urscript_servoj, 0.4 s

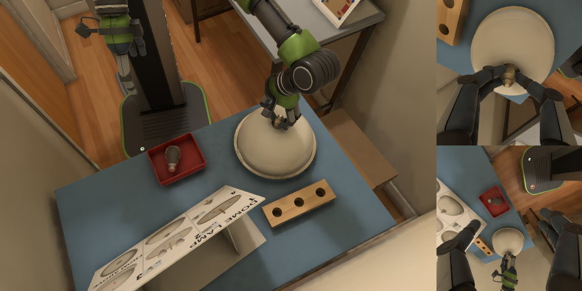R joints -47 4 110 -32 -89 -130, 418 51 331, 0 0 -100, -99 17 0, 100, tips 0 -59 146, 12 58 147, -12 58 147. L joints 23 25 50 10 -109 17, 516 385 145, 7 4 -100, -77 -63 -8, 13, tips 0 17 144, 12 -13 145, -12 -15 146. Torso joints 842. Base. Camera 933 168 868, -46 5 -89, 20 98 -5
servoj([-0.8175, 0.0619, 1.9231, -0.5663, -1.5570, -2.2709]) # right
rq_move(54) # right
set_thumb([0.000, -0.059, 0.146]) # right
set_index([0.012, 0.058, 0.147]) # right
set_middle([-0.012, 0.058, 0.147]) # right
servoj([0.3979, 0.4311, 0.8814, 0.1816, -1.8999, 0.2883]) # left
rq_move(228) # left
set_thumb([0.000, 0.017, 0.144]) # left
set_index([0.012, -0.013, 0.145]) # left
set_middle([-0.012, -0.015, 0.146]) # left
set_torso([0.842])
set_base([0.000, 0.000, 0.0000])

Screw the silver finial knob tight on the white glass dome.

servoj([-0.8177, 0.0634, 1.9212, -0.5661, -1.5574, -2.2708]) # right
rq_move(53) # right
set_middle([-0.012, 0.058, 0.146]) # right
servoj([0.2928, 0.3989, 0.9332, -0.4033, -1.8126, -0.7084]) # left
rq_move(255) # left
set_thumb([0.000, -0.008, 0.131]) # left
set_index([0.012, 0.003, 0.138]) # left
set_middle([-0.012, 0.005, 0.137]) # left
set_base([0.000, 0.000, -0.0004])
